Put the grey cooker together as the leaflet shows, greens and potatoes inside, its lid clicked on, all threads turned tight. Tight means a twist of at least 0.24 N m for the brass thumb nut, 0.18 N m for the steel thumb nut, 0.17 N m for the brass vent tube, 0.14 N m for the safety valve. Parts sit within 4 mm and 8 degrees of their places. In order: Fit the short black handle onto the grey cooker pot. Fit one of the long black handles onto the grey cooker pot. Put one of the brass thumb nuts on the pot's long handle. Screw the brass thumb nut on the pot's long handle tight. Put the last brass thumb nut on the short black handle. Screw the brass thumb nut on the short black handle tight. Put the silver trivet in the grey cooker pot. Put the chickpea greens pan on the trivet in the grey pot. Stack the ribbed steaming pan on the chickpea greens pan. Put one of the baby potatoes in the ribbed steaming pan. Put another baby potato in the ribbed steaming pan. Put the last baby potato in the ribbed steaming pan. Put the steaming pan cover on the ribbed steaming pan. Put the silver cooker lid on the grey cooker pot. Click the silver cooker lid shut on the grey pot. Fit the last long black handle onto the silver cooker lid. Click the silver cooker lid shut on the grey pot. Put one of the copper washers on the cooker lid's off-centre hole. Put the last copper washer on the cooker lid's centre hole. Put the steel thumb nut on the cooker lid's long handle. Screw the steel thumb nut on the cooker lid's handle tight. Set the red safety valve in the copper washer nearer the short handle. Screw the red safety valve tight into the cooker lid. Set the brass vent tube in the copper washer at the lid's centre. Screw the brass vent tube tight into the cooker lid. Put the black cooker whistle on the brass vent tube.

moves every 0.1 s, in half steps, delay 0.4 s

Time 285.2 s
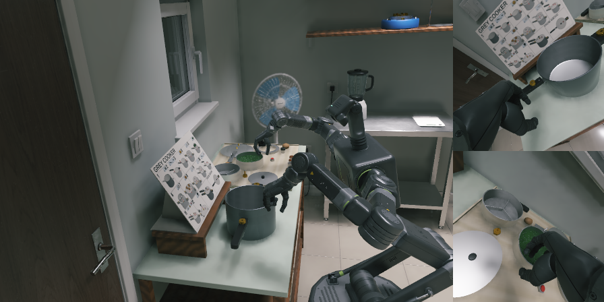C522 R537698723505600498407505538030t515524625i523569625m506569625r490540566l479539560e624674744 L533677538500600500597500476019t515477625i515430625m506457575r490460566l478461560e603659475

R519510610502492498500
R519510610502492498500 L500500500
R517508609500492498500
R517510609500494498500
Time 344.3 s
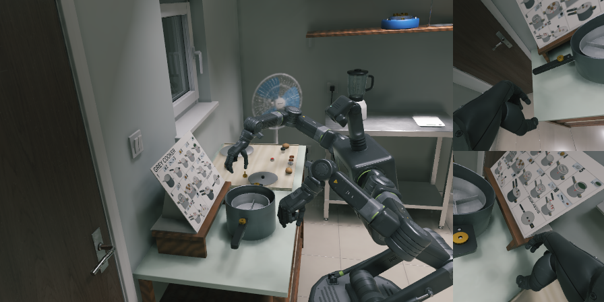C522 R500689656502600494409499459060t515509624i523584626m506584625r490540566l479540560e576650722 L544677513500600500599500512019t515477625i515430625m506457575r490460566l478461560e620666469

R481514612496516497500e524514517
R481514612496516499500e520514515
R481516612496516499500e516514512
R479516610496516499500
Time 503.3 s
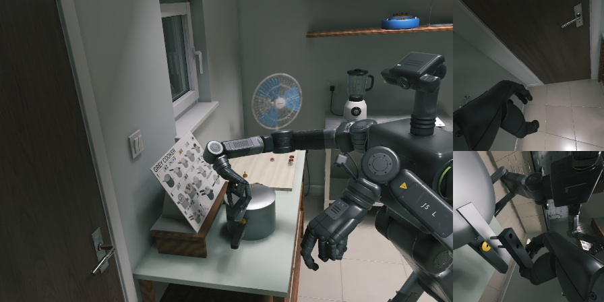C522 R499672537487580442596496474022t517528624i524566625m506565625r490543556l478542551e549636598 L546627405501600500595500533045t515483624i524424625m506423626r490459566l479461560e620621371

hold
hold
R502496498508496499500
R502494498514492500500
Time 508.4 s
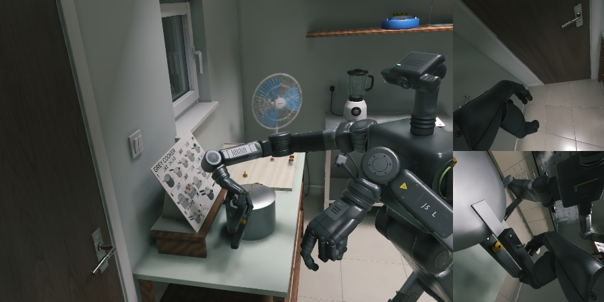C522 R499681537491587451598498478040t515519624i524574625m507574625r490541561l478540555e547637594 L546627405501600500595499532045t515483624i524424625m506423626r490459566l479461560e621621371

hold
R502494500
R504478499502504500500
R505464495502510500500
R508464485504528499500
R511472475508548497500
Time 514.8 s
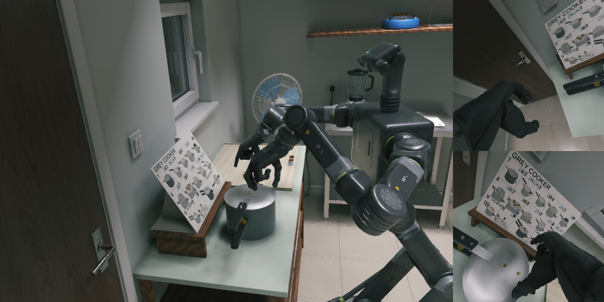C522 R513656588500600500403500526071t515488623i515605624m506544575r490540566l479539559e560625655 L521627490501600499600499505045t515483624i524424625m506423626r490459566l479461560e584621436

hold
R502498498
hold
hold
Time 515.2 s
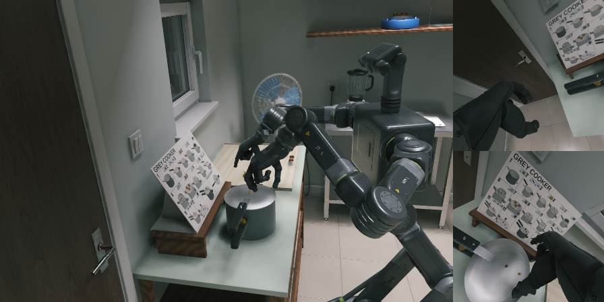C522 R513656588500600500403500526071t515488623i515605624m506544575r490540566l479539559e560625655 L521627490501600500600500505045t515483624i524424625m506423626r490459566l479461560e583621436

hold
hold
hold
hold
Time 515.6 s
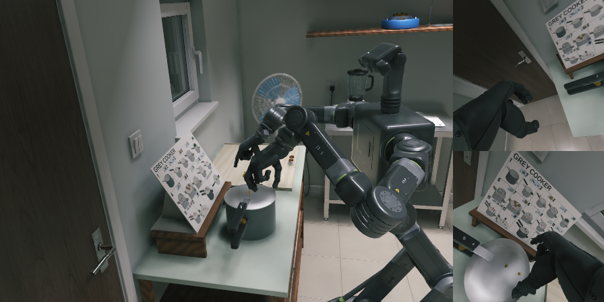C522 R513656587500600500403500526071t515488623i515605624m506544575r490540566l479539559e560625655 L521627490501600500600499505045t515483624i524424625m506423626r490459566l479461560e584621436

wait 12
R499498494500498500500t500501500i500496501
R495500489t500506501i500488502
R495500491t500511501i500483497
Rt500513500i500486494
Rt500512495i500489487
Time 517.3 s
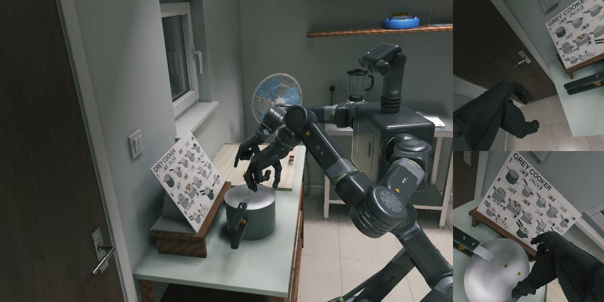C522 R513656587500600500403500526071t515488623i515605624m506544575r490540566l479539559e560625655 L521627490501600500600499505045t515483624i524424625m506423626r490459566l479461560e584621436

Rt500512489i500496492
Rt501511485i500496492
Rt501508494i500497498m500500499
Rt500505502i501491495m500500498r500500499l500500499
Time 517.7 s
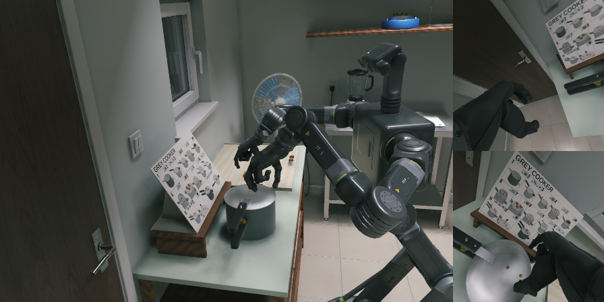C522 R512656586500600500403500525051t515499624i515587622m506544575r490540566l479539559e559625654 L521627490501600500600499505045t515483624i524424625m506423626r490459566l479461560e584621436

R502498502t499501497i500499498m500500499r500500501l500500501
R501498504t499503496i500498500r499500500l500500499
Rt501509493i501495498m500500497r500500498l500501498
Rt500500501i500498499m500500501r500500499l500500499
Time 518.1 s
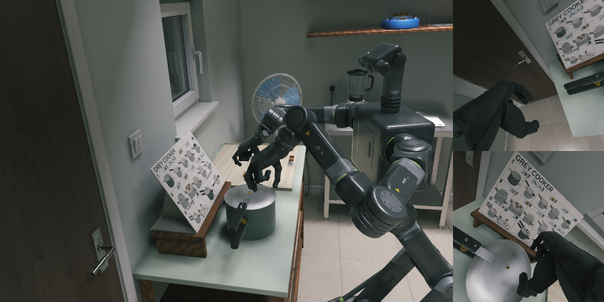C522 R512656586500600500403500525033t516514611i515580611m506544575r490540566l479539559e559625654 L521627490501600500600500505045t515483624i524424625m506423626r490459566l479461560e584621436

Rt500503501i500496498m500500498r500501498l500500499
Rt500494500i499506501m500500502r500500502l500500502
Rt500495498
R502502500m500500502e500516500 L502502502
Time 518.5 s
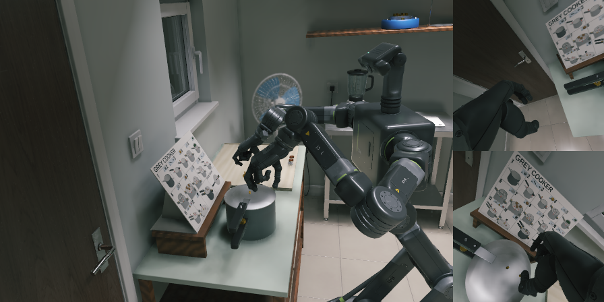C522 R512656586500600500403500525026t515519609i516575609m506544573r490540565l479539558e559625654 L521627490501600500600499505045t515483624i524424625m506423626r490459566l479461560e584621436

R502514500e499544494 L502514502e491528507
R502530500e497572490 L502530502e487552508
R502546502e498590488 L502546502e487566508
R502552502e498592488 L502552500e489566507
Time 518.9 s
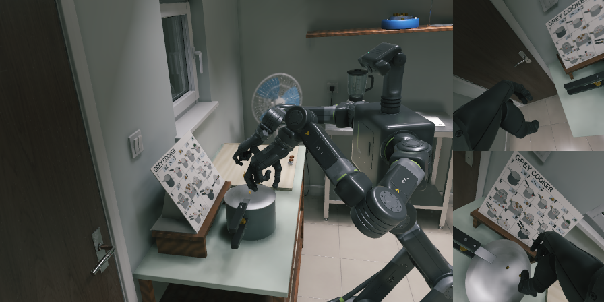C522 R512656586500600500403500525029t516517609i516577609m506543573r490540566l478539559e559625654 L521627490501600500600499505045t515483624i524424625m506423626r490459566l479461560e584621436

R502546502e495578489 L502544502e489558507
R502542500e495572489 L502540502e487554506
R502540500e493570489 L502538502e487552506
R502540502e494572487 L502540502e487554504
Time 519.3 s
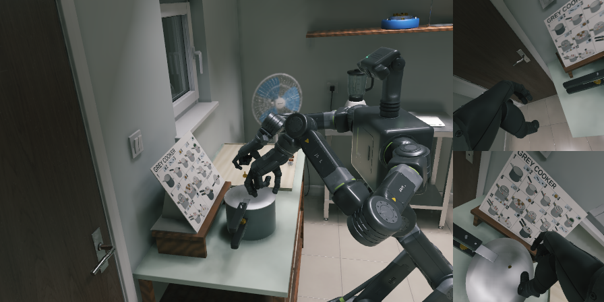C522 R512662586501600500403500525032t516514608i516579609m506544574r490540566l478540560e559638652 L521633490501600500600499505045t515483624i524424625m506423626r490459566l479461560e582629437

R502538502e492572487 L502540500e485554506
R502540500e492572487 L502540500e483556506
R502532500e489554492 L504532501e481552507
R504520501e486532498 L504518503e479542509
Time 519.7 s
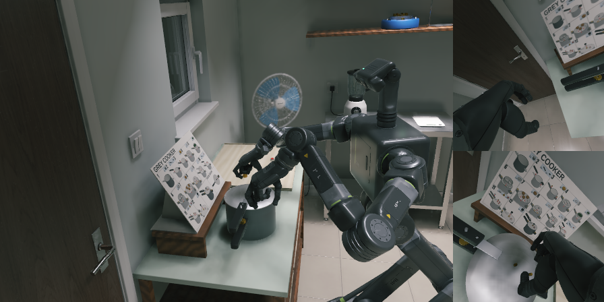C522 R512672586500600500403500525032t516514608i516579609m506544574r490540566l478540560e558653650 L521643490500600500600500505045t515483624i524424625m506423626r490459566l479461560e580641438

R504502503 L504502503e485522508
hold
hold
hold
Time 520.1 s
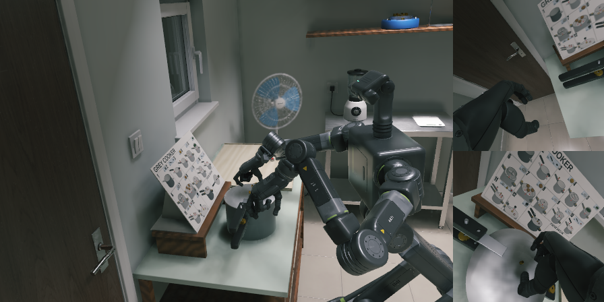C522 R512680586500600500403500525032t516514608i516579609m506544574r490540566l478540560e556667647 L521652490501600500600499505045t515483624i524424625m506423626r490459566l479461560e577653439

hold
hold
R502504500
R502508500e503494508
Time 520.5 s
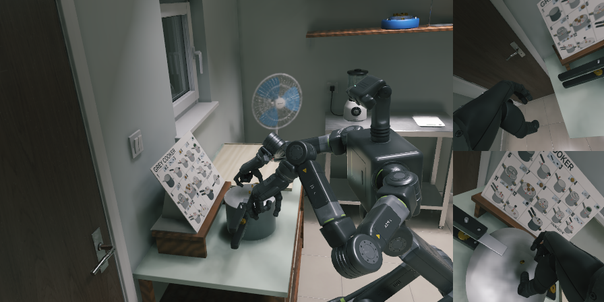C522 R512680586500600500403500525032t516514608i516579609m506544574r490540566l478540560e555668647 L521652490500600500600500505045t515483624i524424625m506423626r490459566l479461560e575655440

R504510501e502490512
R504510503e502490512
R504512503e503492510
R502510502e503490510
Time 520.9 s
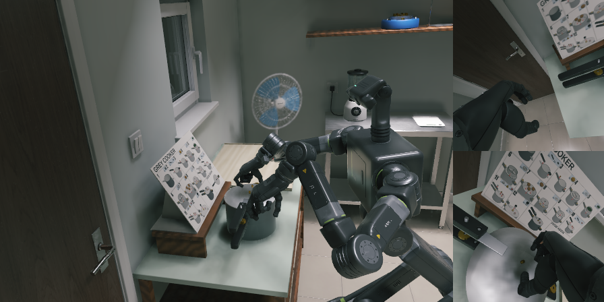C522 R512681586500600500403500525032t516514608i516579609m506544574r490540566l478540560e555668647 L521652490501600500600500505045t515483624i524424625m506423626r490459566l479461560e575656440

R502510500e503490508
R502510500e503492508
R502510502e503492508
R504510503e501492508
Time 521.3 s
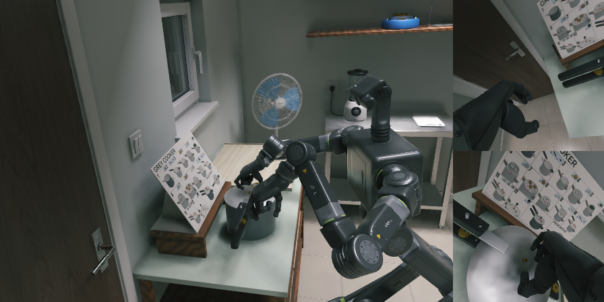C522 R512684586500600500403500525032t516514608i516579609m506544574r490540566l478540560e556666650 L521652490501600500600499505045t515483624i524424625m506423626r490459566l479461560e575656440

R504510501e501490508
R502510500e501490508
R502512500e503494506
R502516502
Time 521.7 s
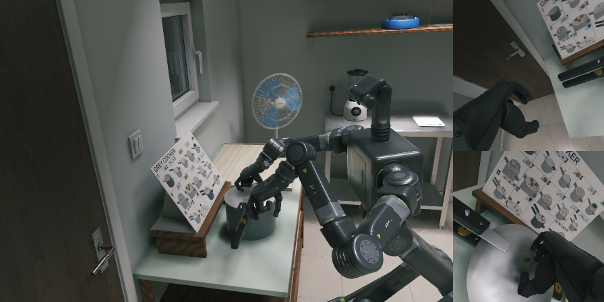C522 R512686586500600500403500525032t516514608i516579609m506544574r490540566l478540560e556665651 L521652490500600500600500505045t515483624i524424625m506423626r490459566l479461560e575655440

R502520502t500500501i500501501
R502524502
R500528502
R500532502
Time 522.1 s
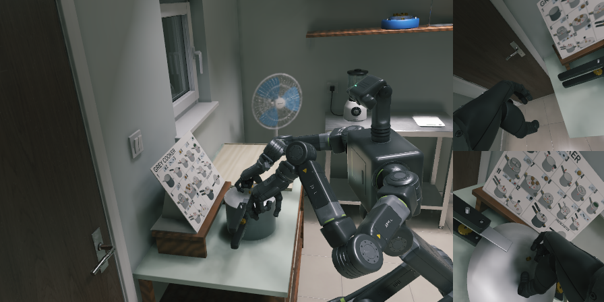C522 R512687586500600500403500525032t515514608i516579608m506544574r490540566l478540560e556662653 L522652490500600500600500505045t515483624i524424625m506423626r490459566l479461560e575655440

R500500502500500500500i500500502
R498500502500500498500t501499502
hold
R502502502
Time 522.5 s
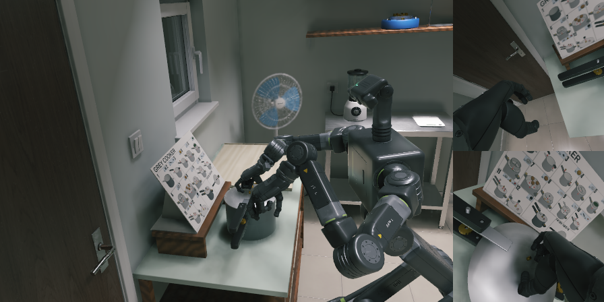C522 R513688586499600500403499525031t515515607i516580608m506544574r490540566l478540560e557662653 L522652490500600500600500505045t515483624i524424625m506423626r490459566l479461560e575655440

hold
hold
R504484503e497478504
R505466509t500502498i500499499e497454510
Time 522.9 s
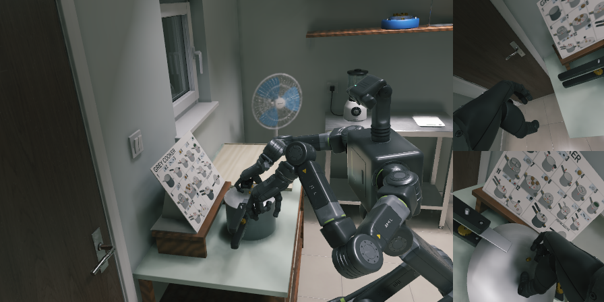C522 R512687586500600500403500525032t516514609i516578609m506544574r490540566l478540560e556662653 L521652490501600500600499505045t515483624i524424625m506423626r490459566l479461560e575655440

R514450534500504500500t500504498i500496498e509430536
R528450564500508500500t500504498e530426561
R538466590500512500500t501504499i501497499e552448578
R544486605500512500500t500502499i500497499e569480584
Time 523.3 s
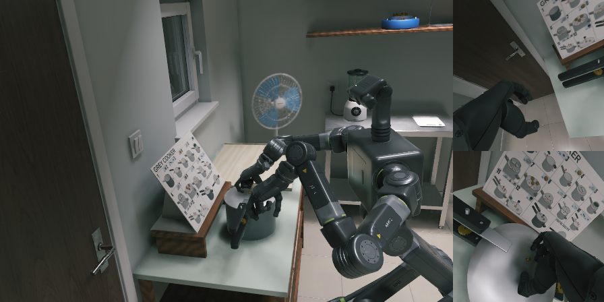C522 R512687586500600500403500525032t516514609i516579610m506544574r490540566l478540560e556661653 L521652490501600500600499505045t515483624i524424625m506423626r490459566l479461560e575655440

R546498609500512500500t500506499i501493498m500500498r500500498l501500498e581498586
R543500611500514500500t500499500i500499500m501500500r499500500l501500500e588500579
R544498609500514500500t501504499i501496499m500500499r500500499l500500499e595496571
R544498607502514500500t500498500i499503501m500500501r500500501l500500501e602490566
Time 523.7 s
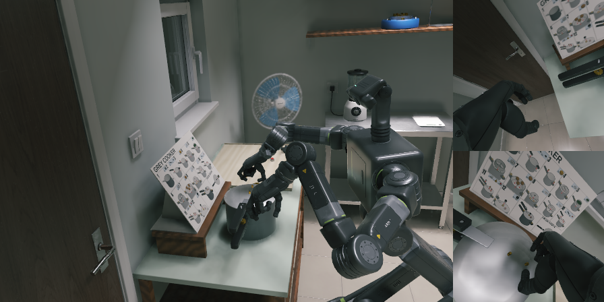C522 R517678597500600500405500530026t516519607i516575608m506544574r490540566l478540560e562648664 L521652490501600500600500505045t515483624i524424625m506423626r490459566l479461560e575655440

R544498607502512500500e611488559
R546498607500514498500m500500501e616490552
R546500609500514500500i500501500e622492541
R544502609500514500500
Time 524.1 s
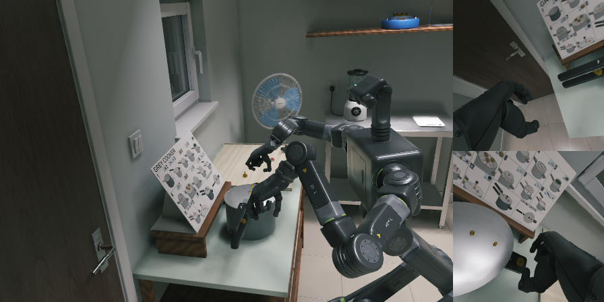C522 R525678620499600500408499539021t516521606i517571607m507544573r490540565l479539559e580647681 L521652490500600500600500505045t515483624i524424625m506423626r490459566l479461560e575655440

R544504607502512500500
R544508605502512500500
R544514605502514500500
R542518607500514500500
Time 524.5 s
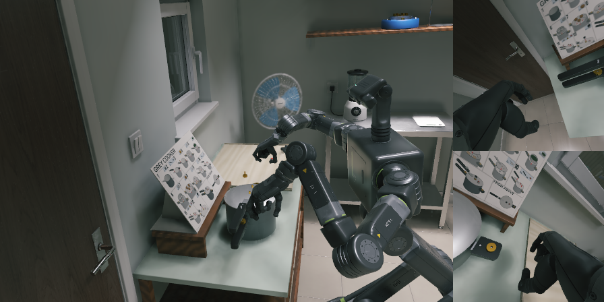C522 R534678642499600500412499548023t516520606i516574608m506544574r490540566l479539560e604645692 L521652490501600500600499505045t515483624i524424625m506423626r490459566l479461560e575656440

R542522605500514500500e601482487
R542526605500514500500
R541530600500512502500
R541534602502512500500
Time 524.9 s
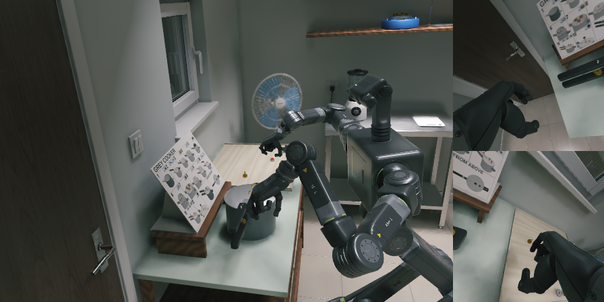C522 R543680665499600501417499556023t516520606i517574607m506544574r490540566l479539560e629641695 L522652490500600500600500505045t515483624i524424625m506423626r490459566l479461560e575655440

R539538598502512500500
R539542598502514500500
R539542598502514500500e530496488
R539544598502512500500e523502491
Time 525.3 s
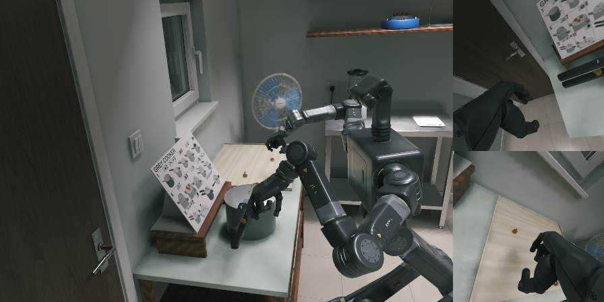C522 R552686686499600500422499563023t516520606i517574607m506544574r490540566l479539560e648637692 L522652490500600500600500505045t515483624i524424625m506423626r490459566l479461560e575655440

R539546598500512502500
R539546598500512502500
R539544598502512500500
R537544596502512500500
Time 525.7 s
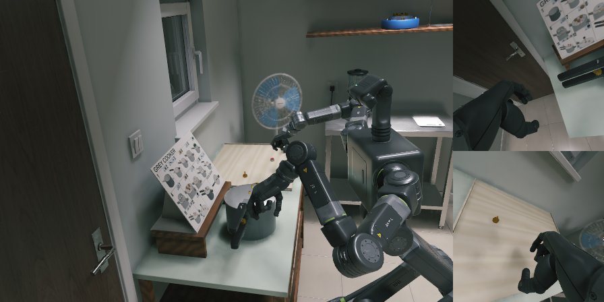C522 R560694707499600501428499570023t516520606i517574607m506544574r490540566l479539560e656634689 L522652490500600500600500505045t515483624i524424625m506423626r490459566l479461560e575655440

R538544594502514500500
R538544594502514500500e481514509
R536542592502512500500e476518511
R533538585502510500500e472520512
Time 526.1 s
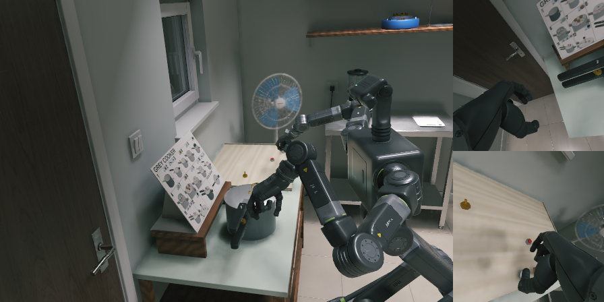C522 R568704728499600501434498576023t516520606i517574607m506544574r490540566l479539560e658634688 L522652490500600500600500505045t515483624i524424625m506423626r490459566l479461560e575655440

R525528566502508500500
R516516543502506500500
R507506521
hold
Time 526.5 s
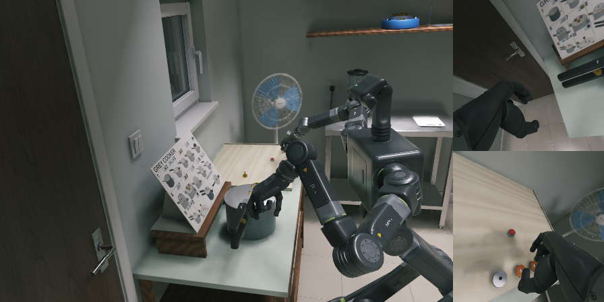C522 R576714748498600501442498581023t516520606i517574607m506544574r490540566l479539560e653636690 L522652490500600500600500505045t515483624i524424625m506423626r490459566l479461560e575655440

hold
hold
hold
hold
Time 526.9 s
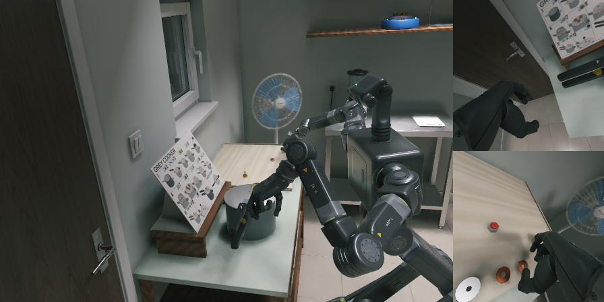C522 R580719758498600502445498584023t516520606i517574607m506544574r490540566l479539560e649639692 L522652490500600499600500505045t515483624i524424625m506423626r490459566l479461560e575655440

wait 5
R497498495
R497498494
hold
hold
hold
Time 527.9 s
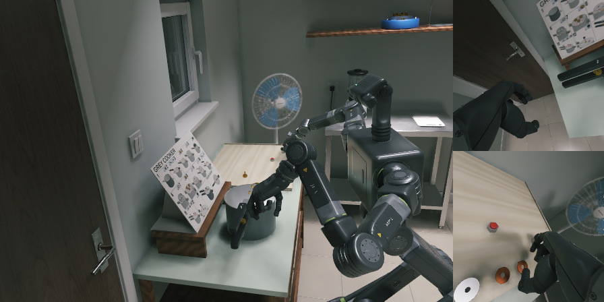C522 R580719758498600502445497584023t516520606i517574607m506544574r490540566l479539560e649639692 L522652490500600499600500505045t515483624i524424625m506423626r490459566l479461560e575655440

R500498498
R505500497
R507502495
R507504495
R507504495
R507506495
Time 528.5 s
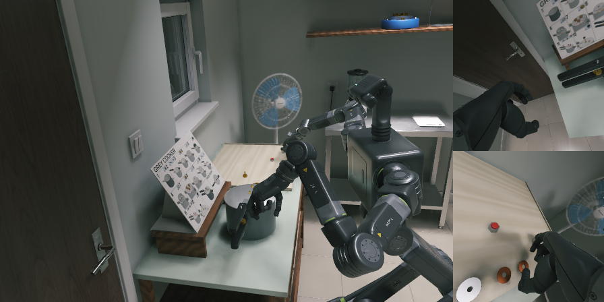C522 R580719758498600502445497584023t516520606i517574607m506544574r490540566l479539560e649638692 L522652490500600499600500505045t515483624i524424625m506423626r490459566l479461560e575655440

R505506497
R500508498
R498508498
R498508498
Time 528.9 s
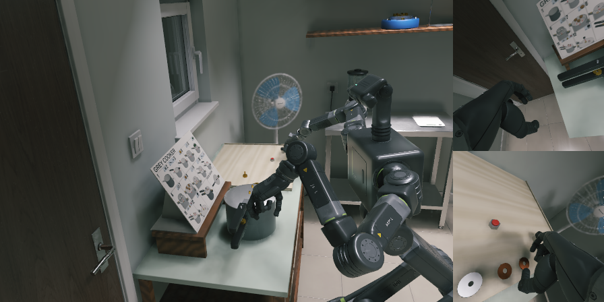C522 R581720757498600502445497584023t516520606i517574607m506544574r490540566l479539560e650638691 L522652490500600499600500505045t515483624i524424625m506423626r490459566l479461560e575655440

R500508498
R500508498
R498506498
R498502498
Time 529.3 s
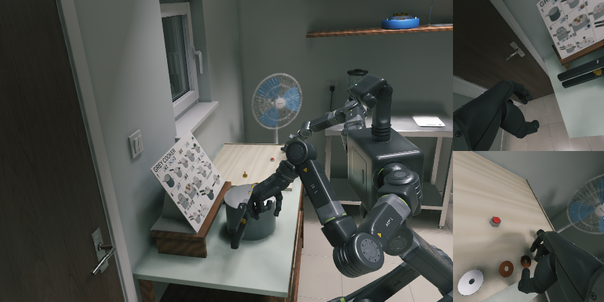C522 R582722757498600502445497584023t516520606i517574607m506544574r490540566l479539560e650638691 L522652490500600499600500505045t515483624i524424625m506423626r490459566l479461560e575655440

hold
hold
Rt501503500i501496500
Rt501504500i501495500
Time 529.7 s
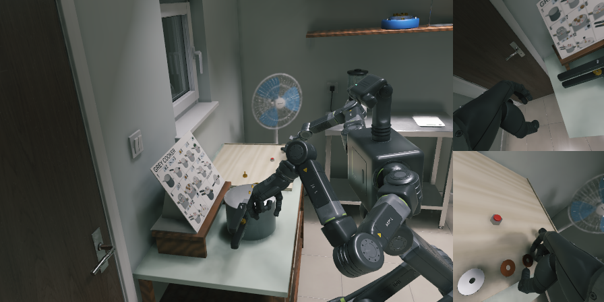C522 R582724757498600502445497583023t516520606i517574607m506544574r490540566l479539560e649639692 L522652490500600499600500505045t515483624i524424625m506423626r490459566l479461560e575655440

Ri500495500
Rt500503500i500495500
Ri500495500
Rt500502500i500495500
Rt501503500i501495500
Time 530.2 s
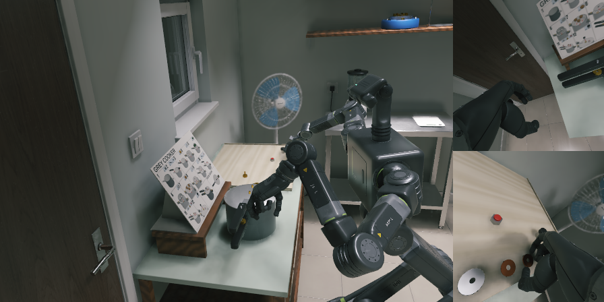C522 R582724757498600502445497584019t517523606i517570607m506544574r490540566l479539560e649639692 L522652490500600499600500505045t515483624i524424625m506423626r490459566l479461560e575655440

Rt501504500i501495500
Rt500501500i500499499
Rt500503499i501496498m500500497r500500498l500500498
Rt500503498r500500497
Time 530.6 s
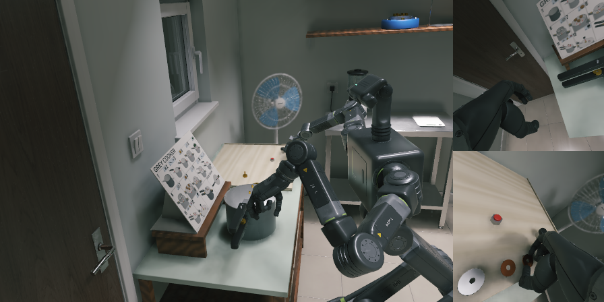C522 R582724757498600502445497584013t517526606i518564608m506544574r490540566l479539560e649639692 L522652490500600499600500505045t515483624i524424625m506423626r490459566l479461560e575655440

Rt500504498i501494498m500500497r500500497l501500497
Rm500500497r500500497
Rm500500497r500500497l501501498
Rm500500497r500500497l500500498
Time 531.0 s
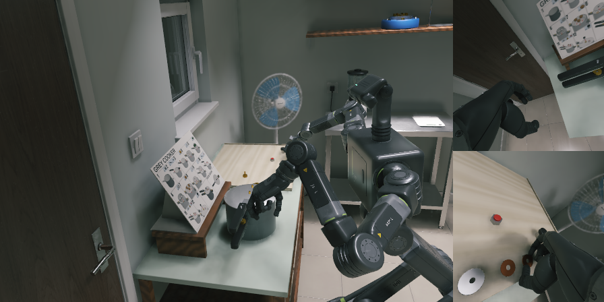C522 R582724757498600502445497584012t517526607i518564608m506544572r490540565l478540559e649639692 L522652490500600500600500505045t515483624i524424625m506423626r490459566l479461560e575655440

hold
Rm500500497r500501498l500500498
hold
R499486496
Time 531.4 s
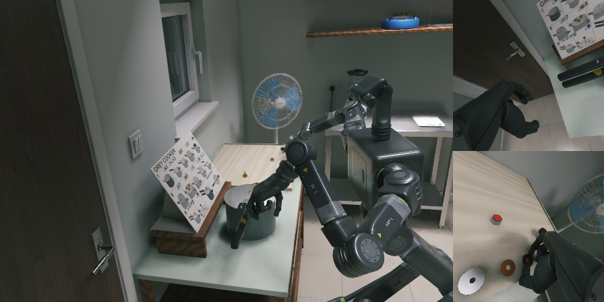C522 R582724757498600502445497584012t518527607i518565608m506544568r490540561l479540555e649639692 L522652490500600500600500505045t515483624i524424625m506423626r490459566l479461560e575655440

R495468489500498500500m500501499r500501498l500501499
R483458463500490500500
R471460433500482500500
R462466410500476500500
R457468401500474500500e526492489
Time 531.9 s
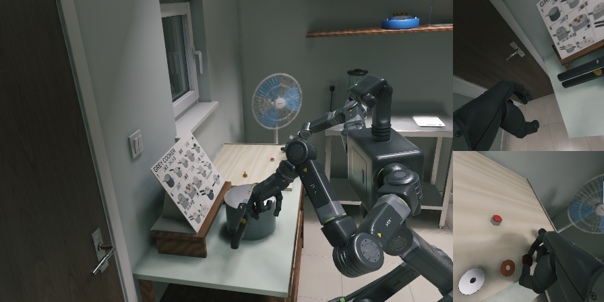C522 R582723757498600502445497583012t518527607i518565609m506544565r490541559l479540553e649639692 L522652490500600499600500505045t515483624i524424625m506423626r490459566l479461560e575655440

R455472399498472498500e521496491
R453472399498470500500
R453472399498470500500
R455470397500472500500
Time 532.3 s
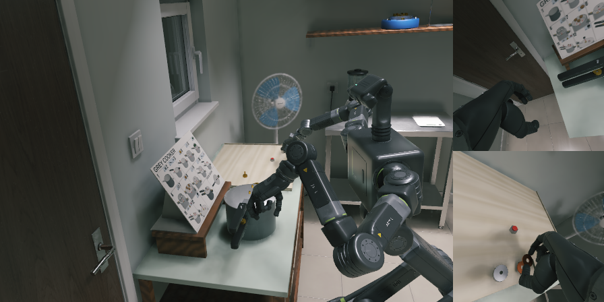C522 R576715743498600502434497575012t518527607i518565609m506545565r490541558l478541553e655635689 L522652490500600500600500505045t515483624i524424625m506423626r490459566l479461560e575655440

R455470397500472500500
R453470397498470500500e494504503
R453472397498470500500
R453470397498472500500
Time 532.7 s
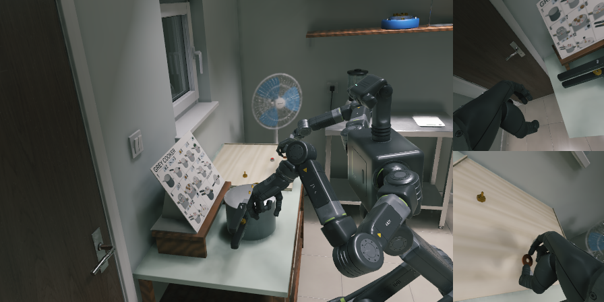C522 R566710722498600502420498560012t518527607i518565609m506545565r490541558l478541553e658634688 L522652490500600499600500505045t515483624i524424625m506423626r490459566l479461560e575655440

R455470397500472500500
R455472399500472500500
R455472399498472498500
R455472399498472498500e449520517
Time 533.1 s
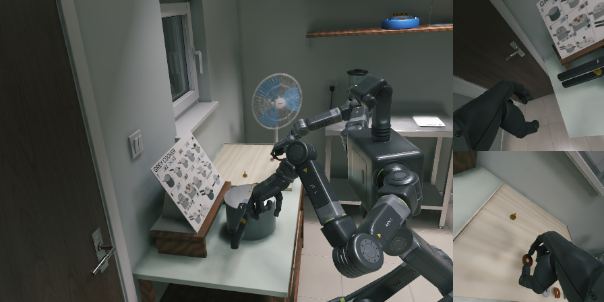C522 R557704701498600501410498543012t518527607i518565609m506545565r490541558l478541553e656634689 L522652490500600499600500505045t515483624i524424625m506423626r490459566l479461560e575656440

R455472399500470500500
R453470399500470500500
R455470397498472500500
R455470397498472500500
